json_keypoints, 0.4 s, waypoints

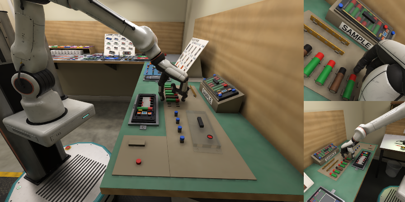R 625 259 848, 0 0 -100, 94 34 0, 52, tips 21 16 177, 21 117 178, 9 62 106, -14 57 93, -30 56 84. Base. Camera 749 -343 1143, -32 83 -46, 93 37 1
{"arm": {"points": [624.9, 259.0, 968.1, 590.7, 246.9, 848.1, 658.8, 271.6, 848.0], "thumb": [21.1, 15.8, 176.6], "index": [21.0, 117.1, 178.1], "middle": [8.7, 62.1, 105.5], "ring": [-13.8, 57.0, 93.3], "little": [-30.0, 55.8, 84.1]}, "base": [0.0, 0.0, 0.000]}

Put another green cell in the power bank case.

{"arm": {"points": [624.9, 259.0, 968.2, 595.1, 248.5, 848.2, 654.5, 270.0, 848.2], "thumb": [21.2, 22.1, 176.6], "index": [21.0, 109.4, 178.1], "middle": [8.8, 62.1, 105.7], "ring": [-13.9, 56.8, 92.6], "little": [-30.0, 55.5, 84.4]}, "base": [0.0, 0.2, 0.000]}
